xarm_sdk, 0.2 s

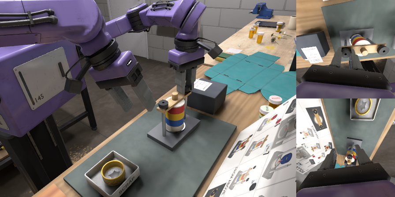R 505 -88 202, 36 20 -91, -93 14 -33, 60. L 571 108 151, 0 0 -100, -58 -81 0, 26. Base. Camera 685 -425 457, -35 77 -54, 92 38 -6
right.set_servo_cartesian([504.9, -88.4, 201.9, -160.0, 13.5, -93.9])
right.set_gripper_position(538)
left.set_servo_cartesian([570.9, 108.0, 150.9, -179.8, 0.1, -35.7])
left.set_gripper_position(237)
base.move(0.0, 0.0, 0.0)

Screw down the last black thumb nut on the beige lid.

right.set_servo_cartesian([504.8, -88.4, 202.0, -160.1, 13.5, -94.0])
left.set_servo_cartesian([571.1, 108.0, 150.9, -179.8, 0.1, -38.3])
left.set_gripper_position(165)
